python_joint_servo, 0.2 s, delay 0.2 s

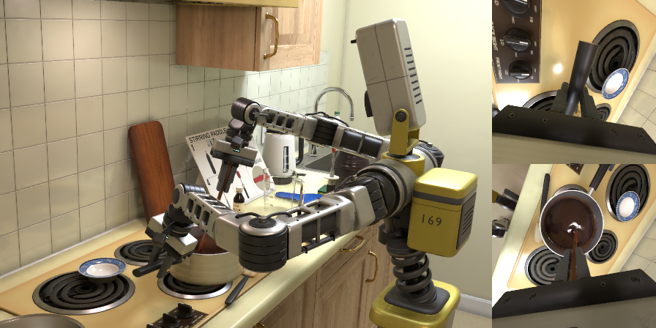R joints 101 -9 -76 64 -92 91 -61, 460 149 234, 16 21 -96, 68 68 26, 9. L joints 67 80 -68 109 -108 71 122, 465 402 93, 41 4 -91, 91 2 42, 23. Torso joints 465. Base. Camera -375 1341 673, 52 -81 -25, -83 -55 4
right.servo_j([1.755, -0.156, -1.328, 1.122, -1.601, 1.592, -1.063])
right.gripper.move(0.009)
left.servo_j([1.168, 1.401, -1.181, 1.908, -1.884, 1.232, 2.130])
left.gripper.move(0.023)
torso.move(0.465)
base.move(0.000, 0.000, 0.000)

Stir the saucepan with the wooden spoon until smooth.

right.servo_j([1.731, -0.199, -1.288, 1.127, -1.562, 1.558, -1.020])
right.gripper.move(0.000)
left.servo_j([1.168, 1.400, -1.181, 1.906, -1.885, 1.231, 2.136])
left.gripper.move(0.017)
